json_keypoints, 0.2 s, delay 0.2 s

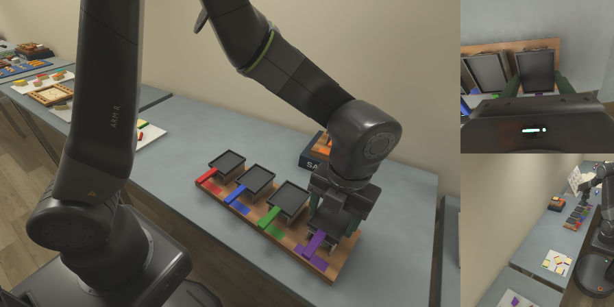R 373 -364 88, 1 0 -100, -11 -99 0, 70. Base. Camera 26 -385 512, 60 50 -62, 60 -80 -5
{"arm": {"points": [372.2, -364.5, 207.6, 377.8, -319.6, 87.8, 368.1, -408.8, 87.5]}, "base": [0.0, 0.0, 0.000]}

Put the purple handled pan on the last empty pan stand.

{"arm": {"points": [372.5, -363.9, 197.9, 377.2, -323.3, 78.0, 368.4, -404.5, 77.9]}, "base": [0.1, 0.0, 0.000]}
